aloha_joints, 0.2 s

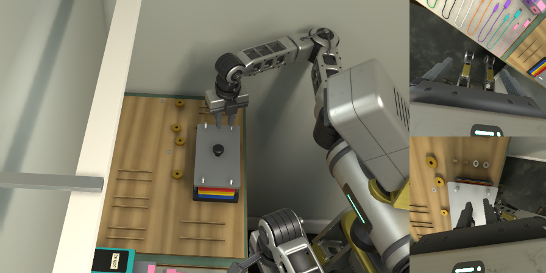R joints 91 113 -85 126 -87 95 -77, 235 -460 950, 0 1 -100, -100 1 0, 25. L joints 109 30 -81 111 -68 101 -95, 347 75 1076, 0 0 -100, 0 -100 0, 110. Torso joints 379. Base. Camera 655 486 2103, -23 -60 -76, -95 31 4
[1.903, 0.521, -1.411, 1.938, -1.178, 1.760, -1.664, 1.00, 1.585, 1.978, -1.481, 2.193, -1.510, 1.656, -1.346, 0.23, 0.379, 0.000, 0.000, 0.000]

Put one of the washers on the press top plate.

[1.903, 0.520, -1.411, 1.937, -1.178, 1.760, -1.664, 1.00, 1.567, 2.056, -1.489, 2.139, -1.529, 1.640, -1.627, 0.23, 0.378, 0.000, 0.000, 0.000]
